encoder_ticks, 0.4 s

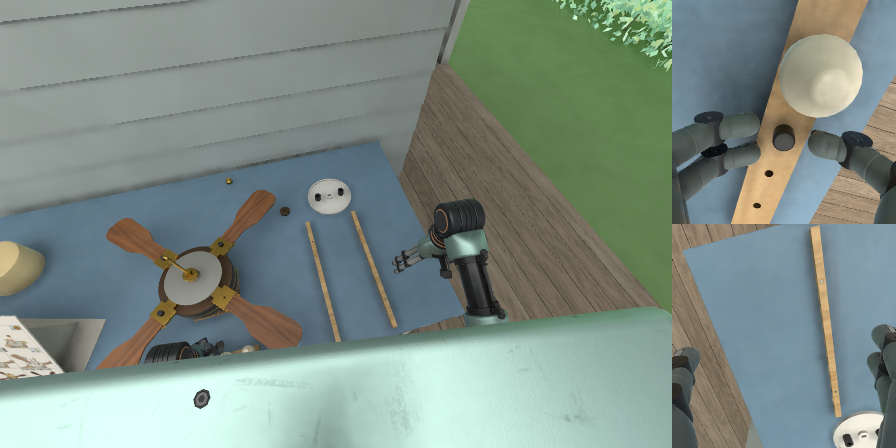R joints -9 10 119 10 -109 -85, 358 -271 247, 0 0 -100, 0 100 0, 126, tips 0 -75 146, 12 74 147, -12 74 147. L joints -32 20 89 21 -57 24, 190 358 22, 0 -1 -100, -91 -42 0, 32, tips 0 25 129, 12 -24 131, -12 -24 131. Torso joints 932. Base. Camera 118 -7 917, 50 -5 -87, -10 -99 0
1946,2159,3398,2165,804,1080,126,0,-75,146,12,74,147,-12,74,147,1688,2277,3062,2284,1394,2322,32,0,25,129,12,-24,131,-12,-24,131,932,0,0,2048

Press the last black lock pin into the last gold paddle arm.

1946,2159,3398,2165,804,1080,126,0,-75,146,12,74,147,-12,74,147,1686,2274,3066,2274,1393,2326,21,0,19,129,12,-19,130,-12,-19,131,932,0,0,2048
